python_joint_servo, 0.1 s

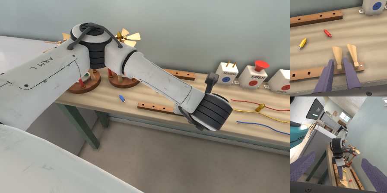R joints -6 51 34 108 -38 94 -85, 327 -279 264, 8 99 -7, 90 -4 43, 128. L joints 88 8 -103 106 -132 92 113, 499 7 45, 63 13 -77, 20 -98 0, 26. Torso joints 261. Base. Head 24 49. Camera 141 32 467, 60 27 -75, 41 -91 0
right.servo_j([-0.104, 0.891, 0.586, 1.877, -0.655, 1.637, -1.478])
right.gripper.move(0.128)
left.servo_j([1.540, 0.145, -1.802, 1.844, -2.312, 1.613, 1.975])
left.gripper.move(0.026)
torso.move(0.261)
base.move(0.000, 0.000, 0.000)
head.move(0.427, 0.849)

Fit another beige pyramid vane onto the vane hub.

left.gripper.move(0.000)
